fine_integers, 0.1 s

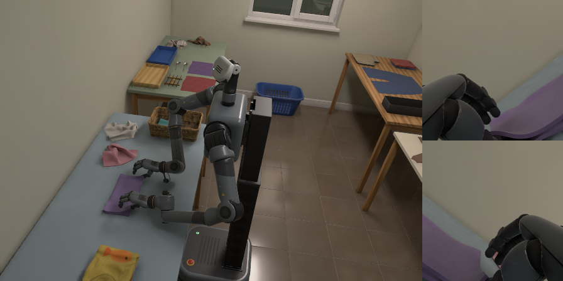R 485 43 840, 64 -1 -77, 77 -1 64, 27, tips 17 25 123, 25 69 124, 6 68 124, -15 69 121. L 466 278 841, 64 0 -76, -76 -1 -64, 27, tips 17 -25 123, 25 -69 125, 6 -69 125, -15 -69 121. Base. Camera -18 1423 2098, 7 -82 -57, -98 -15 9
48481,4302,84014,18223,18033,6510,2731,1697,2475,12337,2549,6864,12449,560,6848,12419,-1453,6883,12115,46566,27769,84133,-18246,18060,-6615,2726,1684,-2491,12330,2548,-6853,12481,560,-6882,12461,-1456,-6902,12073,0,0,0

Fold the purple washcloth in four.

46493,4362,84500,18226,18031,6506,2723,1688,2428,12373,2557,6840,12444,560,6857,12416,-1481,6888,12112,44734,27705,84617,-18250,18060,-6618,2699,1675,-2512,12328,2556,-6843,12483,560,-6926,12432,-1491,-6907,12071,-11,-3,1
